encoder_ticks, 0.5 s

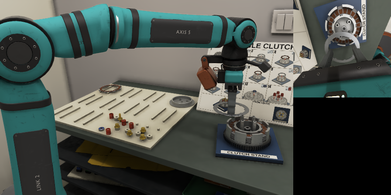R joints 46 -1 99 0 82 -139, 474 -420 980, 1 0 -100, -100 -6 -1, 59. Camera -292 -443 1312, 86 35 -37, 35 -94 -6
2567,2039,3170,2054,2981,463,59

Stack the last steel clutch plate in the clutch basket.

2617,2071,3152,2050,2963,406,62
